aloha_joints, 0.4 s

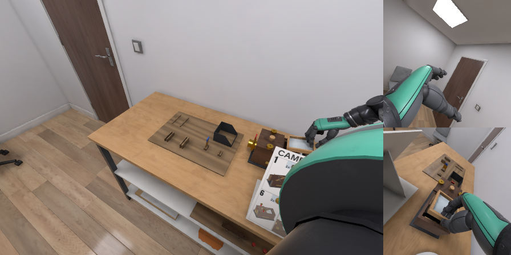R joints -16 63 43 44 91 -91 -88, 219 -703 178, -6 7 -100, 86 51 -1, 3, tips 16 37 125, 24 54 126, 7 55 125, -10 43 56, -22 41 51. L joints 22 44 54 115 82 -73 47, 381 459 682, 69 -71 -15, -69 -58 -44, 96, tips 15 12 123, 21 -106 124, 4 -106 125, -13 -107 122, -28 -104 102. Torso joints 418. Base. Head -30 41. Camera 76 -43 665, 65 -37 -66, -50 -87 0
[0.379, 0.766, 0.935, 2.007, 1.424, -1.282, 0.826, 1.00, 0.015, 0.012, 0.123, 0.021, -0.106, 0.124, 0.004, -0.106, 0.125, -0.013, -0.107, 0.122, -0.028, -0.104, 0.102, -0.284, 1.097, 0.754, 0.772, 1.593, -1.597, -1.541, 0.03, 0.016, 0.037, 0.125, 0.024, 0.054, 0.126, 0.007, 0.055, 0.125, -0.010, 0.043, 0.056, -0.022, 0.041, 0.051, 0.418, 0.000, 0.000, 0.000, -0.520, 0.717]

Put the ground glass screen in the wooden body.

[0.379, 0.766, 0.935, 2.007, 1.424, -1.282, 0.826, 1.00, 0.015, 0.012, 0.123, 0.021, -0.106, 0.124, 0.004, -0.106, 0.125, -0.013, -0.107, 0.122, -0.028, -0.104, 0.102, -0.248, 1.104, 0.714, 0.735, 1.593, -1.593, -1.561, 0.00, 0.018, 0.051, 0.120, 0.022, 0.046, 0.123, 0.006, 0.047, 0.122, -0.010, 0.043, 0.056, -0.021, 0.041, 0.051, 0.418, 0.000, 0.000, 0.000, -0.517, 0.715]
